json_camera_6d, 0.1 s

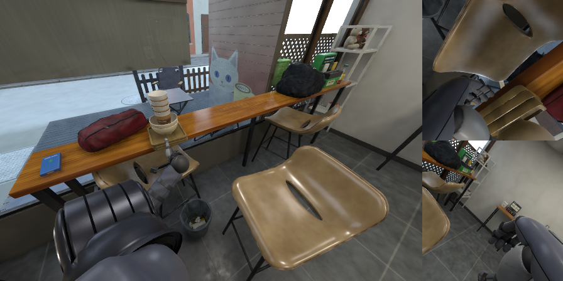R 574 265 131, 29 49 82, 57 -78 26, 46, tips 15 16 124, 21 77 126, 4 77 125, -13 78 122, -27 79 109. L -232 28 748, -43 -71 55, 10 -65 -76, 78, tips 15 0 125, 21 -93 125, 4 -93 125, -12 -94 121, -27 -95 107. Base. Head 45 38. Camera 1509, 0 -79 -62
{"right": {"position": [0.574, 0.265, 0.131], "rotation": [-0.766, -0.395, 0.507, 0.574, -0.776, 0.263], "gripper": 0.046, "thumb": [0.015, 0.016, 0.124], "index": [0.021, 0.077, 0.126], "middle": [0.004, 0.077, 0.125], "ring": [-0.013, 0.078, 0.122], "little": [-0.027, 0.079, 0.109]}, "left": {"position": [-0.232, 0.028, 0.748], "rotation": [-0.895, 0.271, -0.353, 0.103, -0.645, -0.757], "gripper": 0.078, "thumb": [0.015, 0.000, 0.125], "index": [0.021, -0.093, 0.125], "middle": [0.004, -0.093, 0.125], "ring": [-0.012, -0.094, 0.121], "little": [-0.027, -0.095, 0.107]}, "base": [0.000, 0.000, 0.000], "head": [0.787, 0.662]}

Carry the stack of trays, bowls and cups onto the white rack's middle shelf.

{"right": {"position": [0.574, 0.265, 0.131], "rotation": [-0.766, -0.396, 0.507, 0.574, -0.775, 0.263], "gripper": 0.046, "thumb": [0.015, 0.016, 0.124], "index": [0.021, 0.078, 0.125], "middle": [0.004, 0.077, 0.125], "ring": [-0.013, 0.078, 0.122], "little": [-0.027, 0.080, 0.109]}, "left": {"position": [-0.241, 0.017, 0.762], "rotation": [-0.896, 0.270, -0.351, 0.102, -0.646, -0.756], "gripper": 0.078, "thumb": [0.015, -0.001, 0.124], "index": [0.021, -0.093, 0.125], "middle": [0.004, -0.093, 0.125], "ring": [-0.013, -0.094, 0.122], "little": [-0.027, -0.094, 0.107]}, "base": [0.000, 0.000, 0.000], "head": [0.786, 0.663]}
